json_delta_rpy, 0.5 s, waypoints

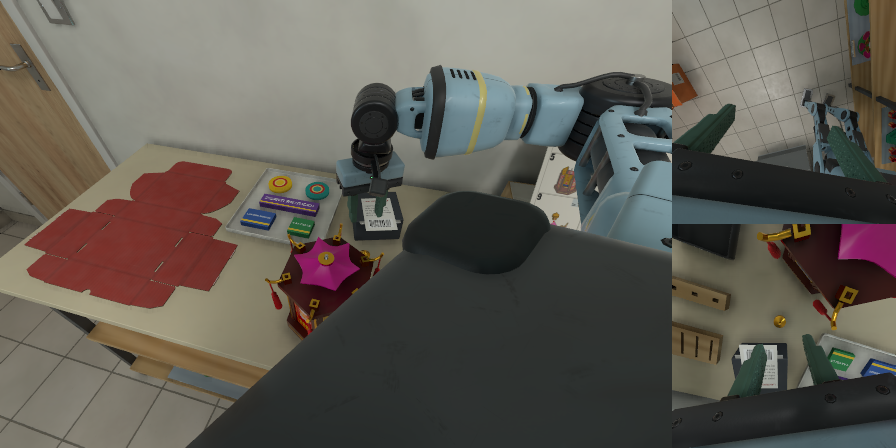R 395 -411 965, -1 0 -100, 48 87 0, 44. L 279 403 1147, 0 0 -100, 0 -100 0, 110. Base. Head -45 46. Camera 125 -56 1394, 49 -49 -72, -71 -71 0

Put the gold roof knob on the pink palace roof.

{"right": {"position": {"x": 6.9, "y": -19.6, "z": -131.9}, "rotation": {"roll": -0.1, "pitch": -0.6, "yaw": 22.2}}, "left": {"position": {"x": -0.1, "y": -0.2, "z": 0.1}}, "base": {"forward": 0.0, "left": -0.1, "turn_left": 0.0}}
